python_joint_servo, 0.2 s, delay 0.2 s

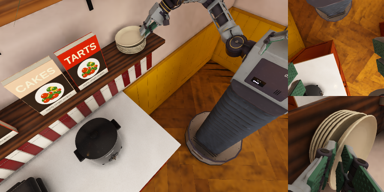R joints 55 124 -28 113 -85 75 -52, 416 -640 555, 57 -37 -73, 60 -41 68, 12. L joints 162 8 -111 73 -21 107 -118, 349 -52 695, 0 0 -100, 0 100 0, 112. Torso joints 494. Camera 919 -85 1078, -35 -41 -84, -72 69 -4
right.servo_j([0.954, 2.157, -0.483, 1.974, -1.486, 1.305, -0.901])
right.gripper.move(0.012)
left.servo_j([2.828, 0.142, -1.931, 1.271, -0.358, 1.868, -2.060])
left.gripper.move(0.112)
torso.move(0.494)

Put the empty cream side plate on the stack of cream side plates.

right.servo_j([0.961, 2.162, -0.487, 1.982, -1.488, 1.301, -0.899])
right.gripper.move(0.019)
